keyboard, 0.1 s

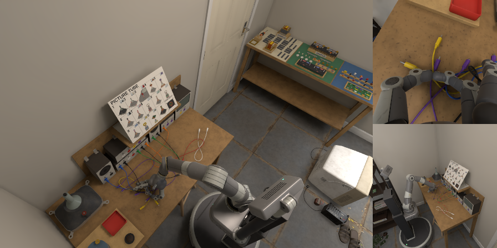R -135 1448 457, -38 79 -48, -87 -14 47, 0, tips 0 -16 157, 30 113 166, 0 4 157, -30 119 162. Camera 1460, 6 81 59, 100 -7 0

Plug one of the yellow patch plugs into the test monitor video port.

> r3 z24 index 0 2 -2 middle 0 1 0 ring 0 1 -2
